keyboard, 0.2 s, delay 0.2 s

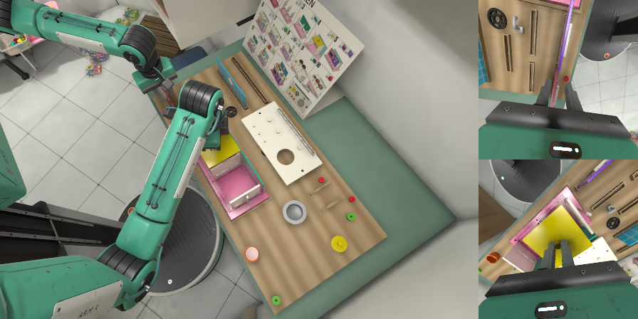R -101 645 294, 0 100 0, -2 0 100, 12. L -275 680 483, 0 100 0, -86 0 -51, 28. Base. Camera 1620, -5 93 35, 100 6 0

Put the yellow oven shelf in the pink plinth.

R> f3 x12
